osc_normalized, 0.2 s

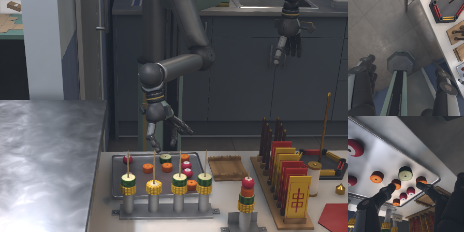R 302 -549 66, 30 -5 -95, 17 99 0, 45, tips 0 -32 144, 23 103 129, 0 30 146, -23 102 129. L 481 -61 280, 0 0 -100, 0 -100 0, 126, tips 0 76 145, 23 -74 147, 0 -74 147, -23 -74 147. Base. Camera 1195 -1807 855, -52 75 -41, 82 57 2

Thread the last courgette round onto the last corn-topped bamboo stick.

[0.005, 0.001, -0.054, 0.000, 0.000, 0.000, 0.28, 0.000, 0.000, 0.000, 0.000, 0.000, 0.000, 0.000, 0.000, 0.000, 0.000, 0.000, 0.000, 0.000, 0.000, 0.000, 0.000, 0.000, 0.000, -1.00, 0.000, 0.000, 0.000, 0.000, 0.000, 0.000, 0.000, 0.000, 0.000, 0.000, 0.000, 0.000, 0.000, 0.000, 0.000]
